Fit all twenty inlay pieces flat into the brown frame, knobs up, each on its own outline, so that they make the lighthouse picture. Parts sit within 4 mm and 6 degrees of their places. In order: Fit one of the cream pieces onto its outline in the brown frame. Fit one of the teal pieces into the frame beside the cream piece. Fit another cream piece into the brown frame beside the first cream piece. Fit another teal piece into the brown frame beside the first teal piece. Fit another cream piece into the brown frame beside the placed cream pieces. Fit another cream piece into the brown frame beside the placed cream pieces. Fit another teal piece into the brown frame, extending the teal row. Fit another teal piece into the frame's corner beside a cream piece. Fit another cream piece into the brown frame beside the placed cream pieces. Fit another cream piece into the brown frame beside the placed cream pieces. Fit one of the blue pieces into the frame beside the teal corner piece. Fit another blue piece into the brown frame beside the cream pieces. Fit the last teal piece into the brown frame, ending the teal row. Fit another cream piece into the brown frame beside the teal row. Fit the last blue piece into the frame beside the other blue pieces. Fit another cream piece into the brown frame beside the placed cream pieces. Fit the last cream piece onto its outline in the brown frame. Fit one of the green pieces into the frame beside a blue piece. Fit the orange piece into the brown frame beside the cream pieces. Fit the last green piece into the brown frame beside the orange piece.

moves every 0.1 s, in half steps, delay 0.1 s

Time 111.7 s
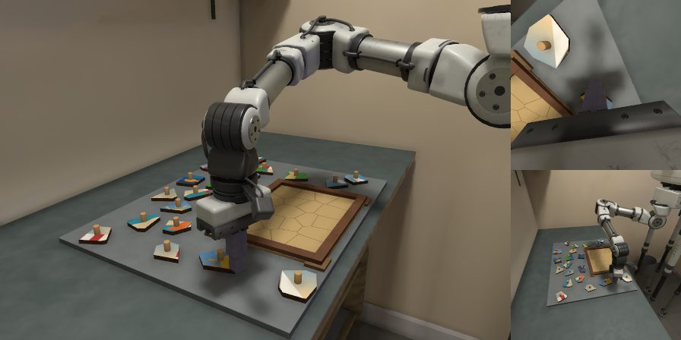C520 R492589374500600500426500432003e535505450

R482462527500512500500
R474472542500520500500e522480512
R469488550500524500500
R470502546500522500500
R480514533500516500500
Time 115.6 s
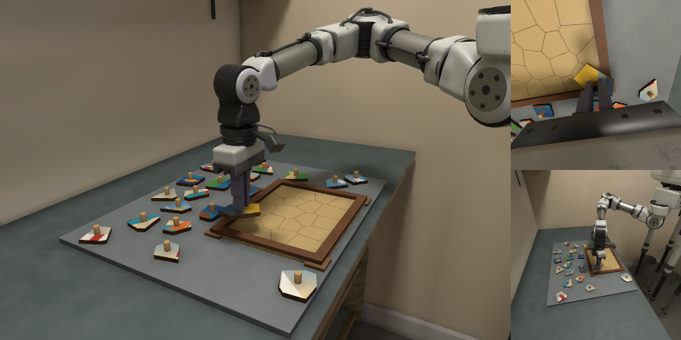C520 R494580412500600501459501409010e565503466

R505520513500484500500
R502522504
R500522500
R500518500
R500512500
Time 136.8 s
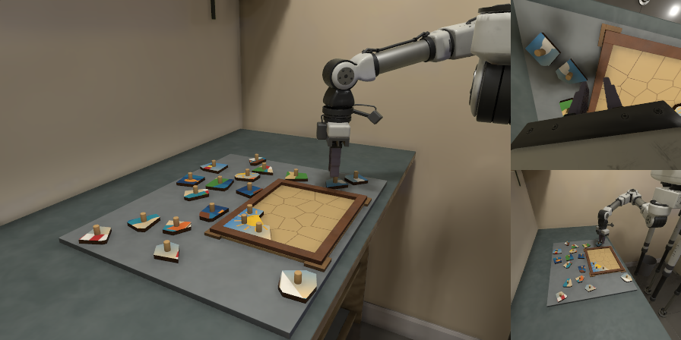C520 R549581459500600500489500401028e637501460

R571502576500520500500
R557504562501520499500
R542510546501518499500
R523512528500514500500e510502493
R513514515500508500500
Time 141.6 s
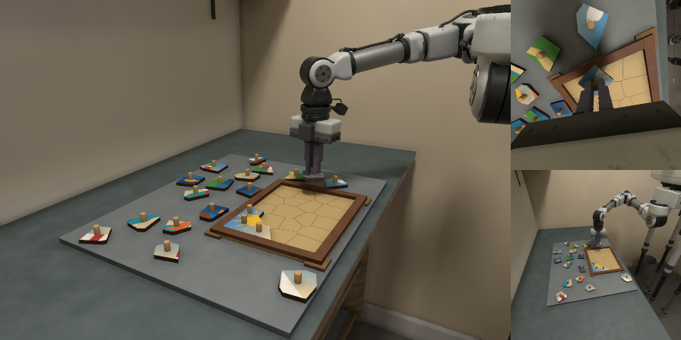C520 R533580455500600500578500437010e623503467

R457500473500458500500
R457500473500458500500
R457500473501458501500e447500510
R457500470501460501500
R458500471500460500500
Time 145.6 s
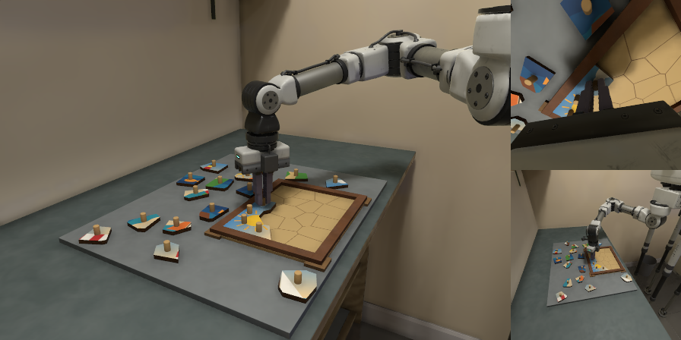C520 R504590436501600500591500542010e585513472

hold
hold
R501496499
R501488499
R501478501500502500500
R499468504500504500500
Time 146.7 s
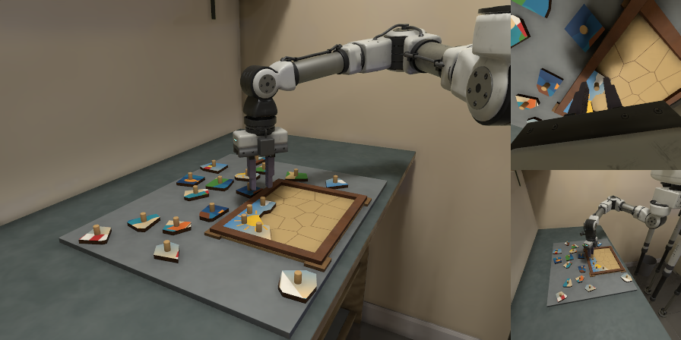C520 R502582442500600500595500531028e587510472

R481500598500532500500
R480500600501532501500
R480500600501532501500
R483502597500532500500
R483502591500532500500e482506499
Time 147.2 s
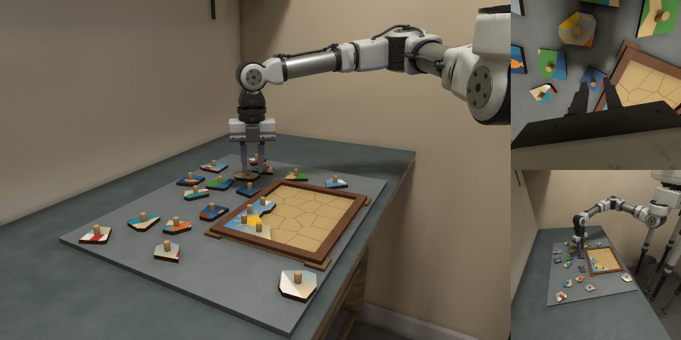C520 R497582466500600500600500503028e587511472

R485504577501532499500e480500498
R487506560503530500500
R493510540503524500500
R495514523501516501500
R497514509500508500500
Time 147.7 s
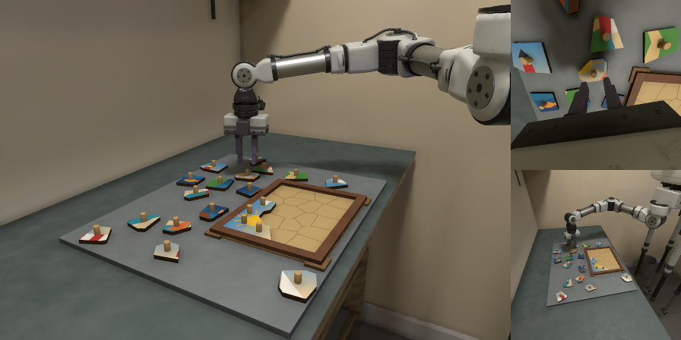C520 R494584485501600500597500476028e582513472

R500510503
R500506500
R500502500
hold
hold
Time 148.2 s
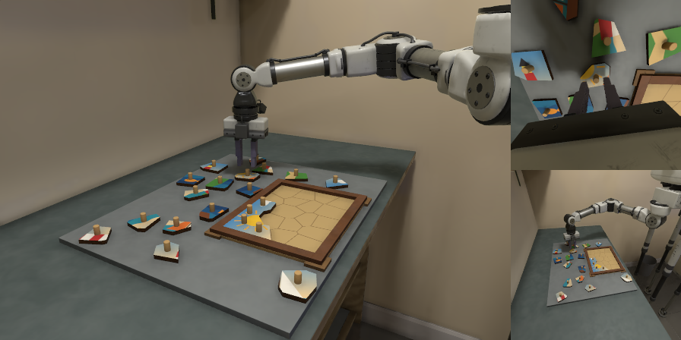C520 R493586485501600500596499474028e582514472

R500510500
R501522501
R501530501
R501528501500500500472
R501520501
R500510500
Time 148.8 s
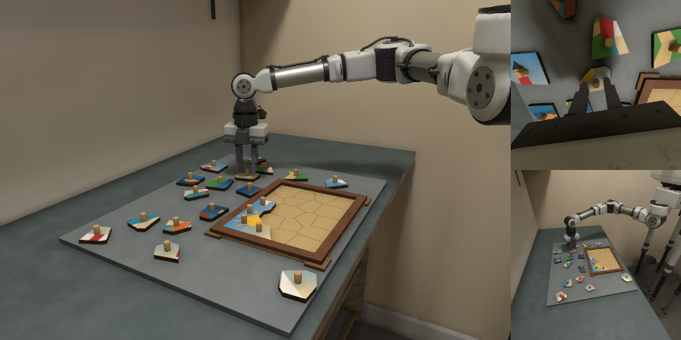C520 R494591485501600500597499474026e582517472

hold
hold
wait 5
R501502499
hold
hold
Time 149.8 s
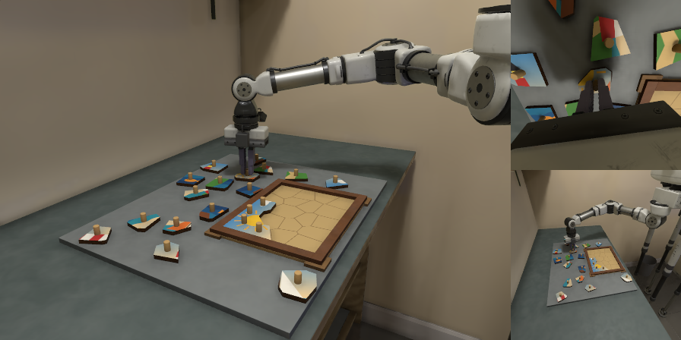C520 R494592485500600500597500474010e582517472

hold
R500490500
R500476500e504478498
R500456500
R501448499500496500500
R503450489500484500500
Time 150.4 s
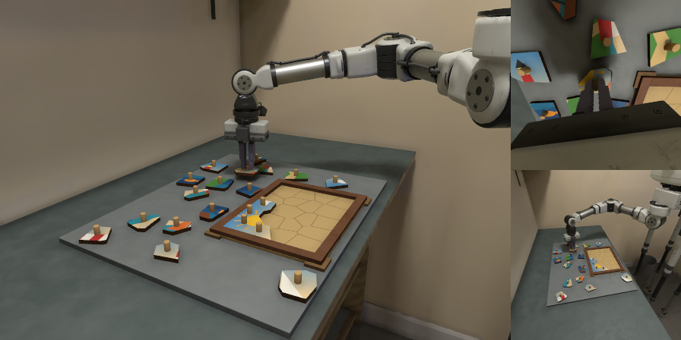C520 R494586485500600500597500474010e582514472

R506464473500472500500
R509478453500464500500
R513492440500460500500e518486501
R514500430500458500500
R515500426500456500500
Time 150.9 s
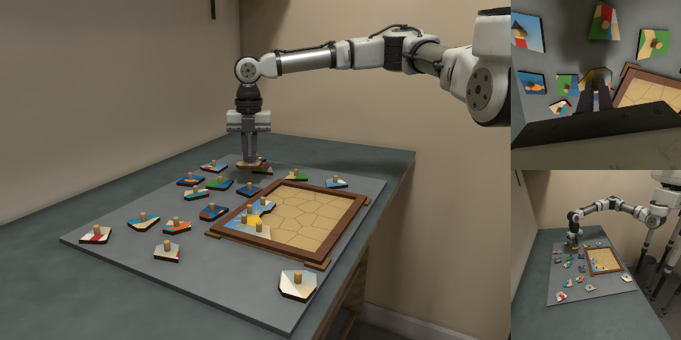C520 R496579475500600501600500501010e586510472

R515502426499458499500
R515500426499458499500
R515500426499458499500e506496500
R515500426500458500500e506492500
R515500426500458500500e503494500
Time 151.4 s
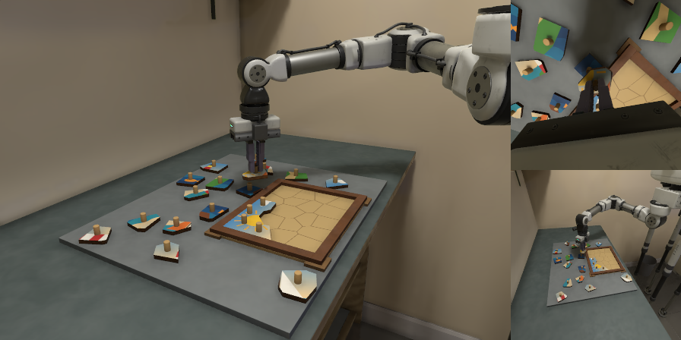C520 R500579457500600501593499537010e589509472

R516502425500458500500e500496500
R515502426499458499500
R515500426499458499500
R515500426497456500500
R515500426499456501500
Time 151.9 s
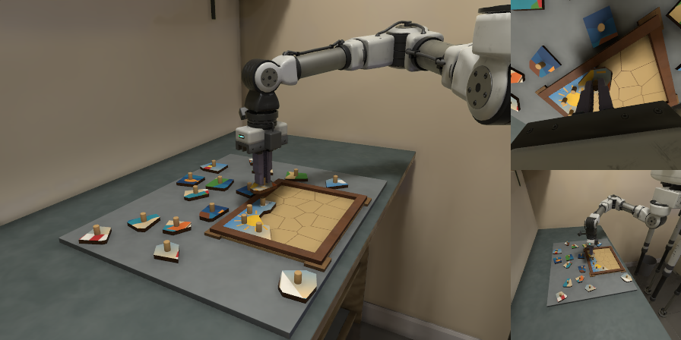C520 R504580438501600500573499568010e588508472

R514500430500458500500e480496498
R514500436500460500500e479492496
R510506449499460499500
R508512463499462499500
R505518477500472500500
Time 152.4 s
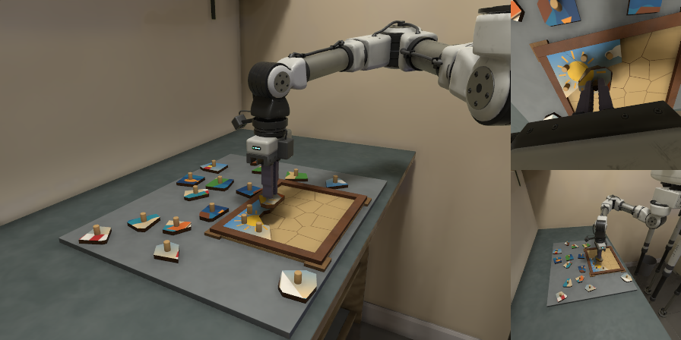C520 R508581422501600500542500591010e583509472

R503520489500484500500
R501520496
R499520499
R500518500
R500512500
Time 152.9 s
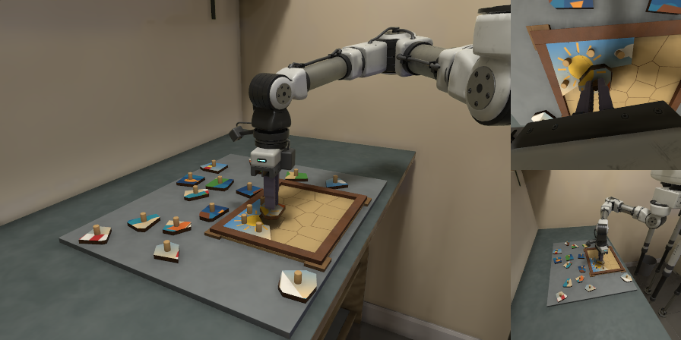C520 R508585421501600500535500594010e581512472

R500506500
hold
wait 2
R501504501
R501508501
R503512500
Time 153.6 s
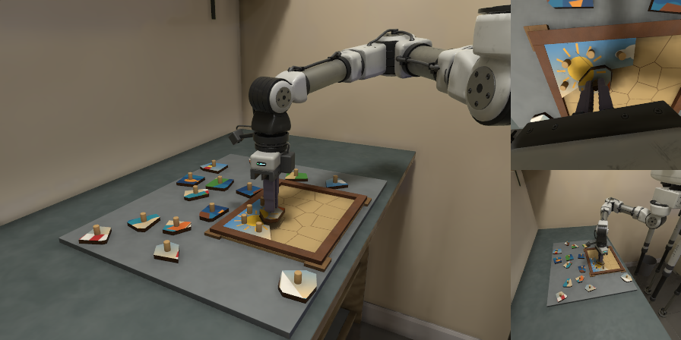C520 R508586421501600500535500594010e581513472

R500512500
R497512500
R496510502
R497508500
hold
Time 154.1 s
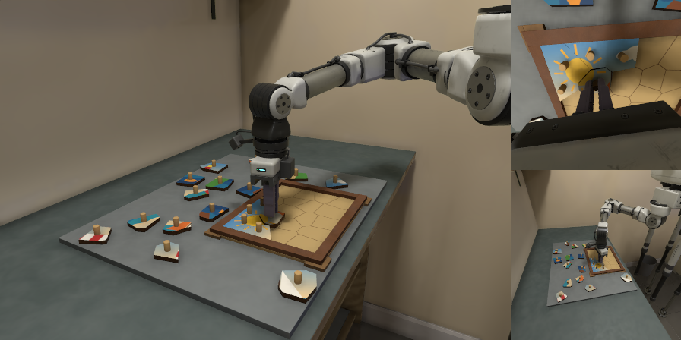C520 R508589421501600500535500594010e581514472

hold
hold
R500502500500500500518
hold
hold
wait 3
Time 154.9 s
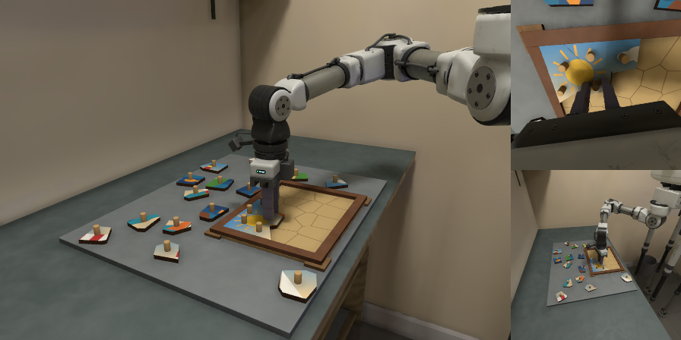C520 R508590421501600500535500594028e581515472

R500494500
R500486500e503484500
R497478500
R494470500
R480468501
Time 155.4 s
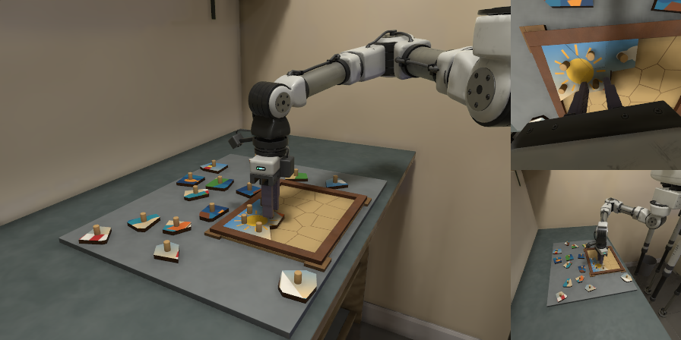C520 R507587421501600500535500594028e580512472

R459472500500502500500
R432482499500504500500
R409490500500504500500e423498482
R394498501500504500500e414500477
R388500502501504501500
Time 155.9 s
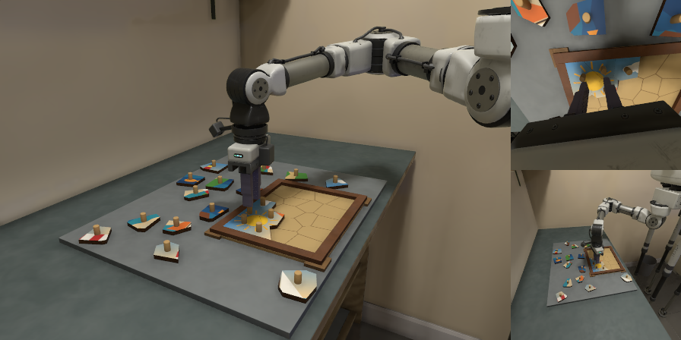C520 R492582421501600500537500593028e566511468

R388502502501504501500
R388500502501504501500
R388500499500504500500e415508456
R388500499500504500500e412504447
R391500501501504501500
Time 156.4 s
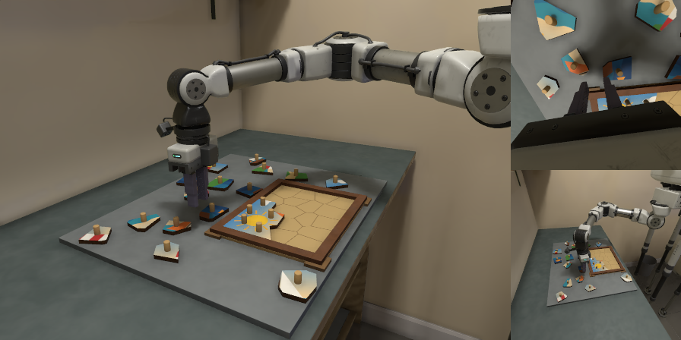C520 R465582420501600500541499591028e543513457

R398502503500504503500
R412504502500504503500
R431510500501504501500
R453512500
R475514501501502501500
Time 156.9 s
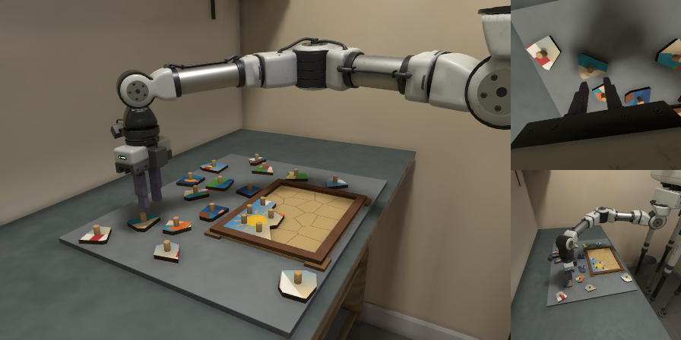C520 R443583420501600500544499590028e528517445

R489512503
R496510502
R500506500
R500504500
hold
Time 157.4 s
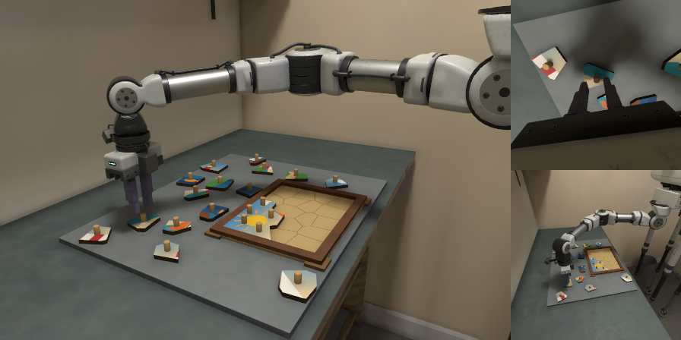C520 R440585420501600501544499590028e527519444

hold
hold
R501510501e500496500
R500520503
R500528503
R500528500500500500472
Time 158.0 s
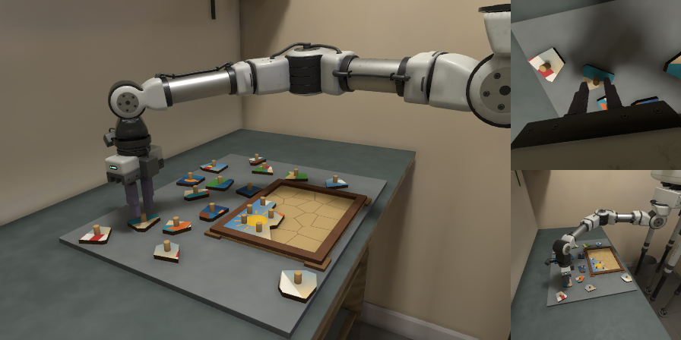C520 R440588421500600501544499590028e527519444

R500520500
R500510500
hold
hold
hold
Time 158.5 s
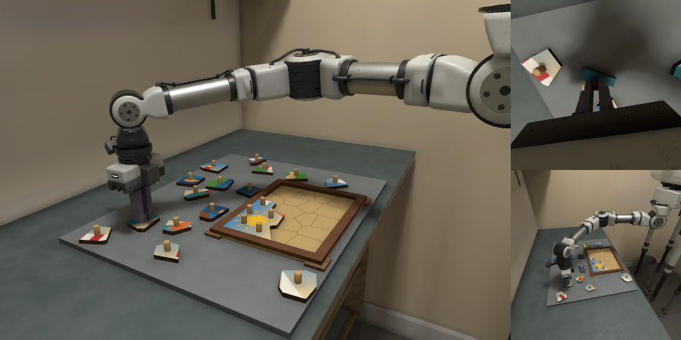C520 R440592421500600501544499590010e527521444

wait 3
R500488500
R500474500
R500458500500502500500
R503450500500504500500
R507452498500514500500e506468506
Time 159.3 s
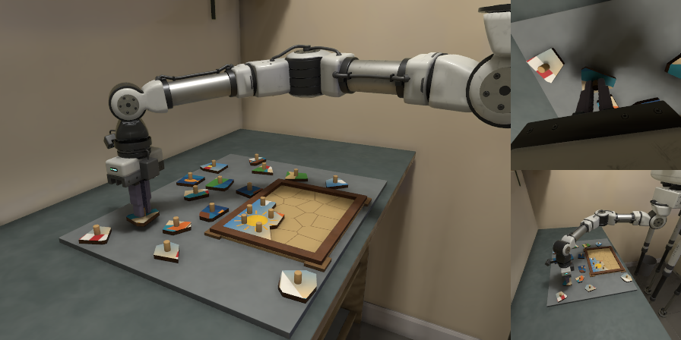C520 R440586421500600501545499589010e528518444

R514462497500526500500
R525480494499536499500
R532492492499540499500
R538500492499542499500
R541500492500542500500
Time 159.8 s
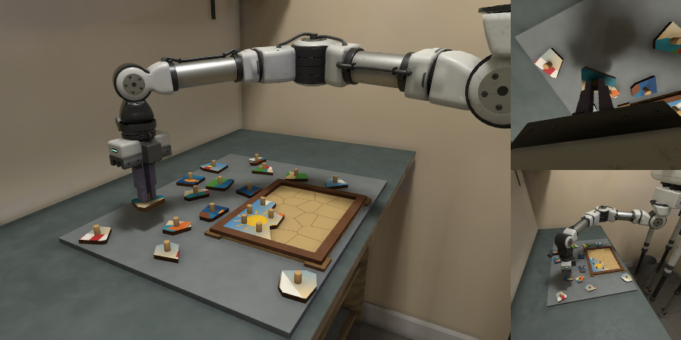C520 R445579420500600501564499577010e531514447

R542500490500542500500e529490525
R542500490500542500500e530484523
R539500490500542500500
R539500490500540500500
R539500490499540499500
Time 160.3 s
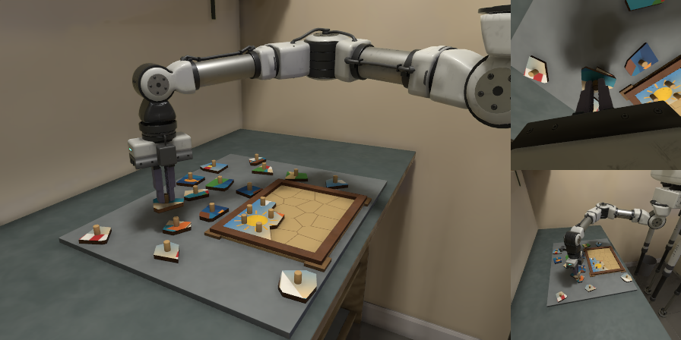C520 R456579418500600501589500546010e540512454

R542500490499542499500
R541500489499542499500
R539500490500542500500e524488515
R539500490500542500500e523488514
R541500492500542500500e527484515
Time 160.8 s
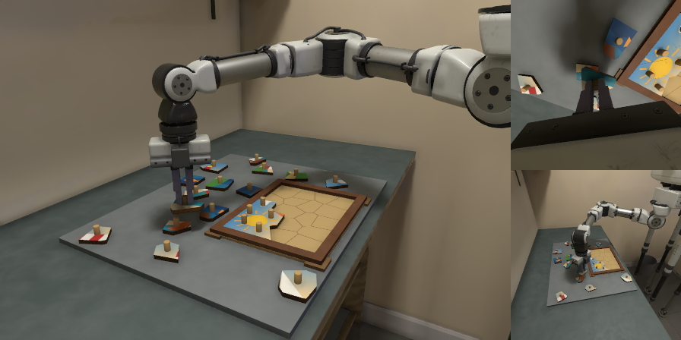C520 R466580415500600500599500512010e546510459

R542500490500540500500
R541500492500540500500
R539500490499542499500
R539500490499542499500
R539500490500542500500
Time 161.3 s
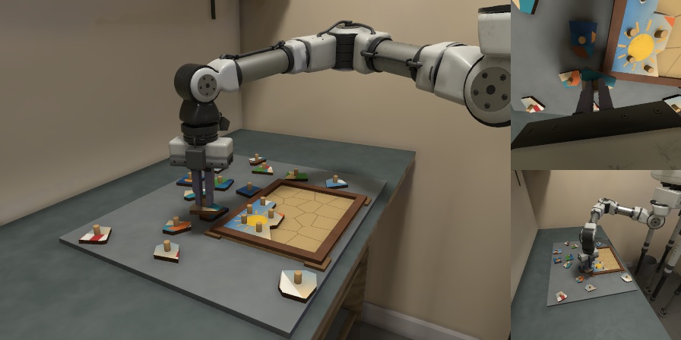C520 R476580413500600500598501480010e552508462

R539500490500542500500e526486511
R539500490500542500500
R542500490500542497500
R542500490500540497500
R541500492500540500500
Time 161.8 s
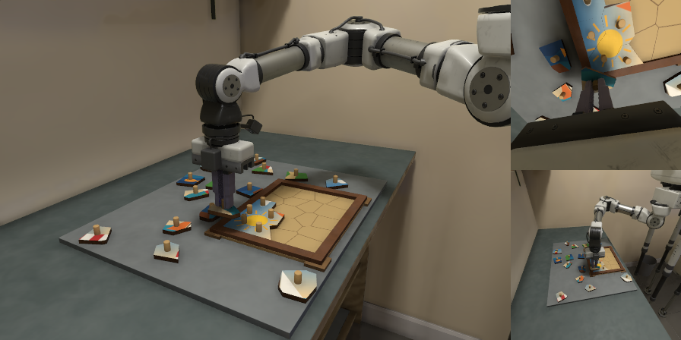C520 R486580411500600501584501446010e558506464

R539500490500542500500e527484509
R539500490500542500500
R541500489499542499500
R542500490500542500500
R541500492500542500500
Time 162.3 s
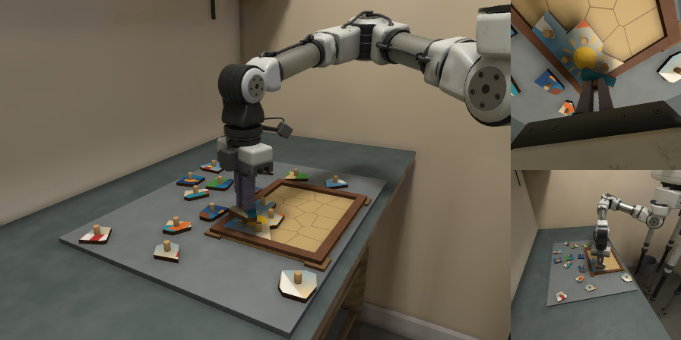C520 R496580409500600500560500420010e564503466

R539500490500540500500
R539500490499540499500e521490504
R539500490500542500500e526484505
R538500492500542500500
R535502492500542500500
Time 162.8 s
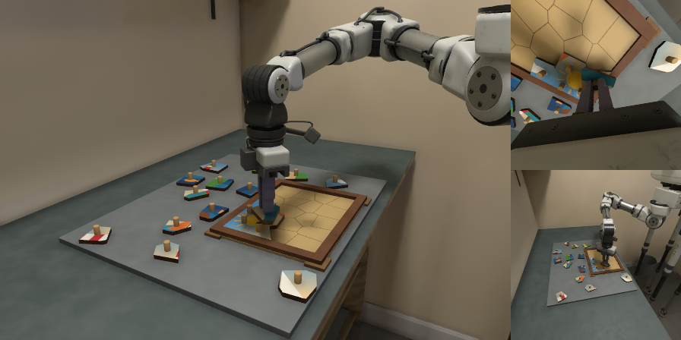C520 R506580406500600500527500404010e570501468

R528504494499540499500
R521510495499536499500
R511516497500526500500
R507522498500514500500
R503524500500506500500
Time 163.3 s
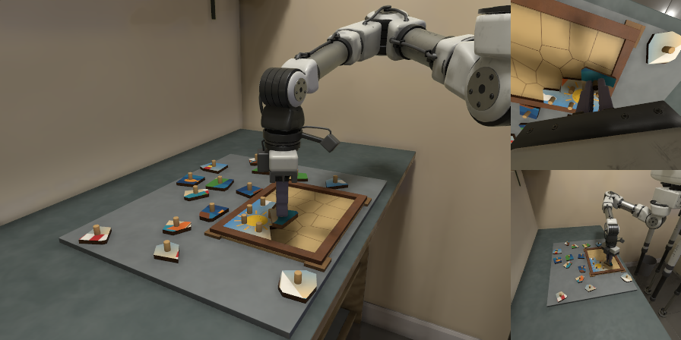C520 R512581405500600500496500400010e574501469

R500522500e494504500
R500516500
R500510500
R500506500
hold
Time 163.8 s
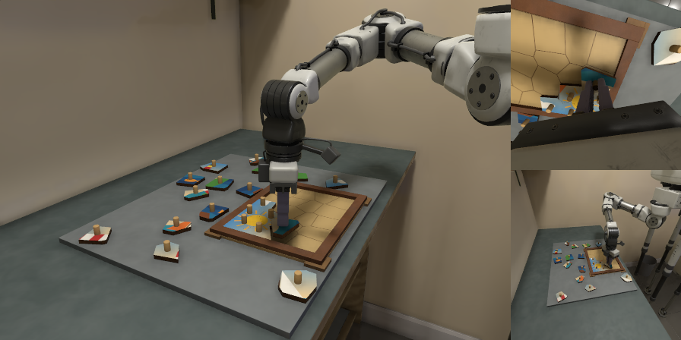C520 R513586405500600500493500400010e572502469

hold
hold
R500502500
R500508500
R500512500
R500514500
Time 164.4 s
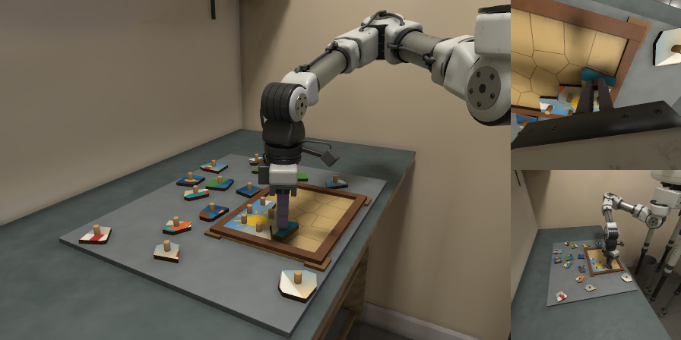C520 R513587405500600500493500400010e572503469

R497512500
R496510502
R496506502
R497504500
hold
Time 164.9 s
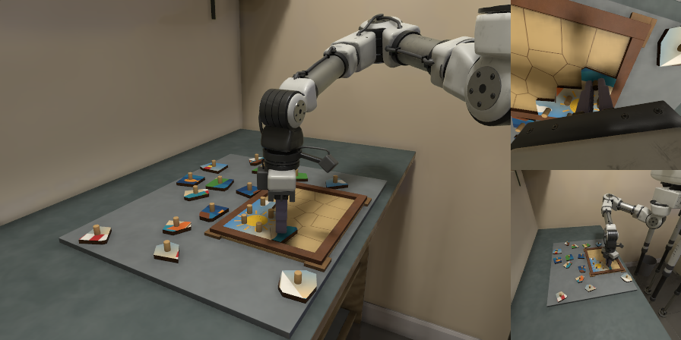C520 R512590405500600500493500400010e571504469

R500502500
hold
hold
hold
R500500500500500500518
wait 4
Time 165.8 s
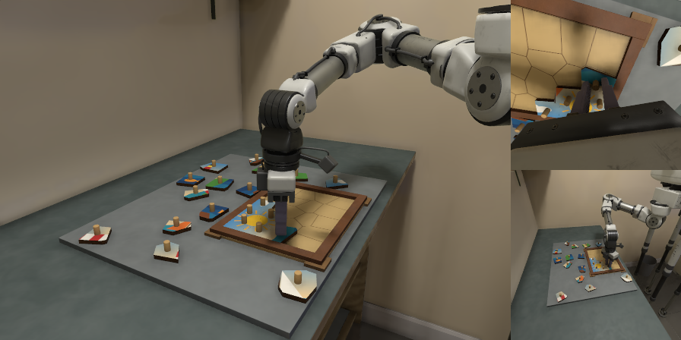C520 R512590405500600500493500400028e571505469

hold
R500496500
R500488500
R501478501
R502470504500498500500
R510468515500494500500
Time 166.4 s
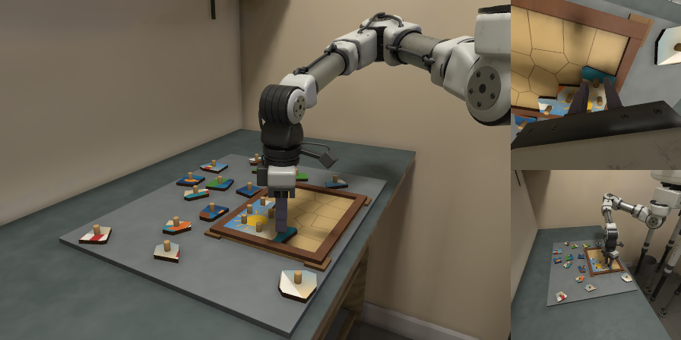C520 R512587405500600500493500400028e572504469

R522472535500488500500
R537480557500484500500e579480509
R546492577500482500500e599484509
R553498589500484500500e610490503
R556500592500484500500e617496498
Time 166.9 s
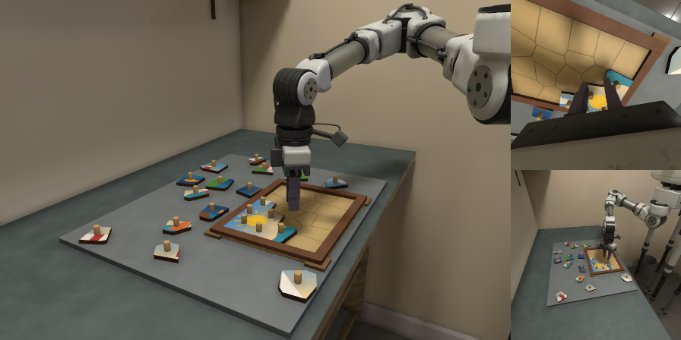C520 R520582418500600500505500400028e587499470

R558500593500482500500e616498491
R558500593500482500500e609498484
R558500593501482499500e601496480
R558500593501484499500e594498476
R558500593501484499500e586500474
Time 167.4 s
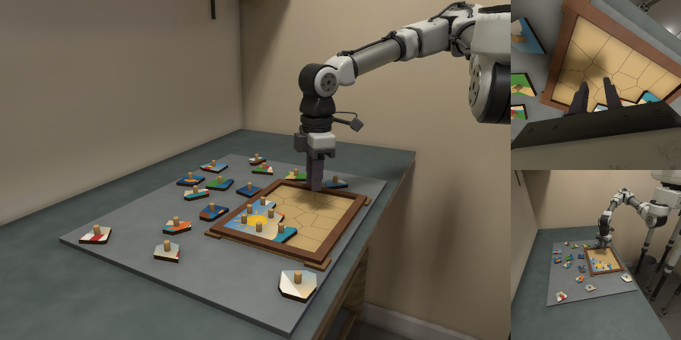C520 R535582444500600500521500402028e620499467

R558500593500482500500e580502471
R555500590501482501500e569504471
R552502585501482501500e559504473
R546504571501482499500
R535508556501484499500
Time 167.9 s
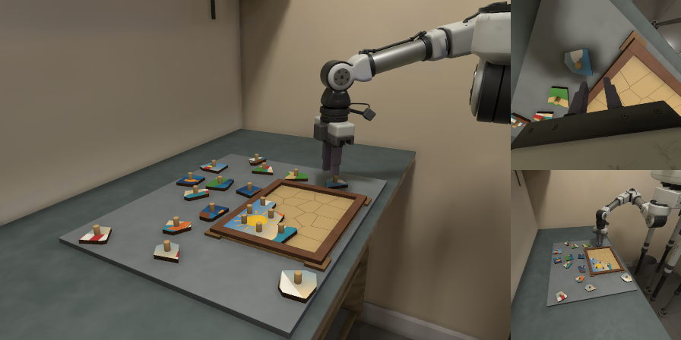C520 R547582464499600500534500406028e634500461

R522512538501488499500
R512514522500492500500
R506512508
R502510504500498500500
hold
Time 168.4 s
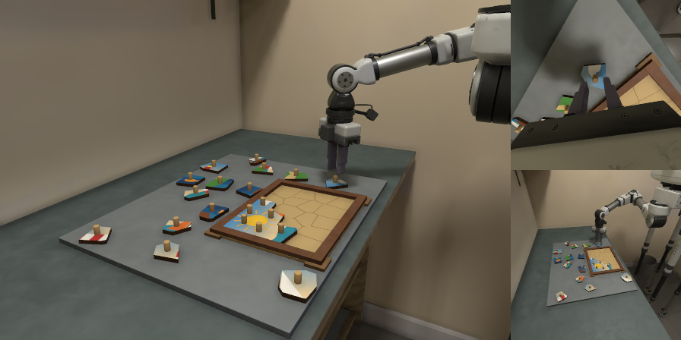C520 R552585471500600500541500409028e639502459

hold
hold
R500512500
R500522500
R500530500
R500526500500500500472
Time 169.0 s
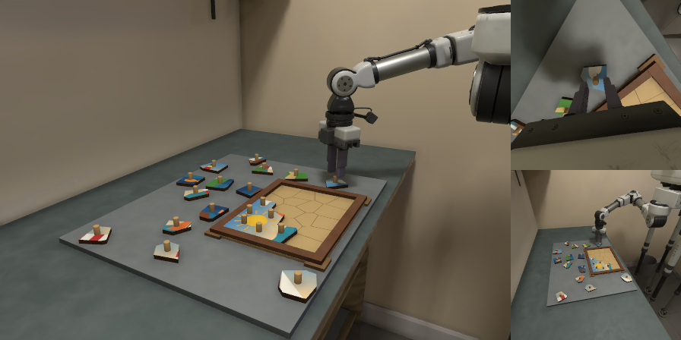C520 R551588471500600500542500409028e638505460

R500520500e497502503
R500510500e496498502
hold
hold
hold
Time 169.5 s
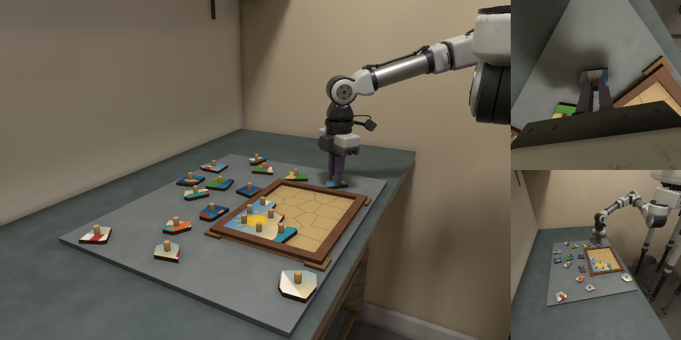C520 R551592471500600500542500409010e637505461

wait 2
R500488500
R500474500
R500458500
R499452499500504500500
R494454497500516500500
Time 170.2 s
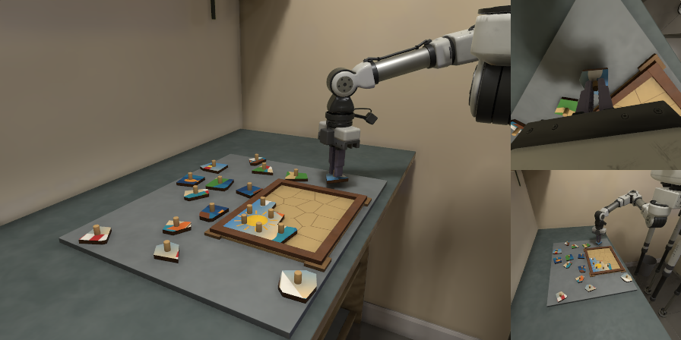C520 R551586471500600500542500409010e638503460

R490464493500528500500e494472497
R483480489500536500500
R476492488500540500500
R473500485500542500500
R473500485500542500500
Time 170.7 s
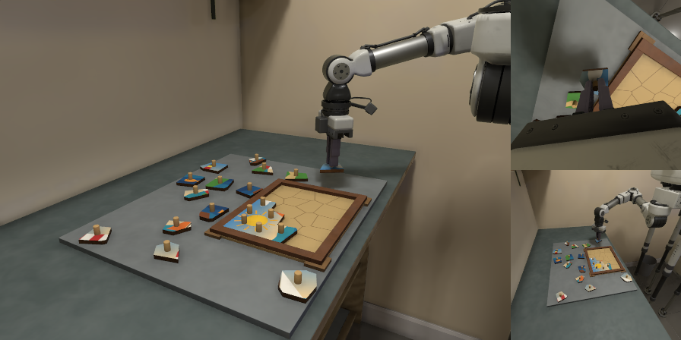C520 R547580468500600500516500401010e636498460

R471500484500542500500
R471500484500542500500e469492512
R471500484500542500500e471490511
R471500484500542500500e471490511
R471500484500542500500e471494511
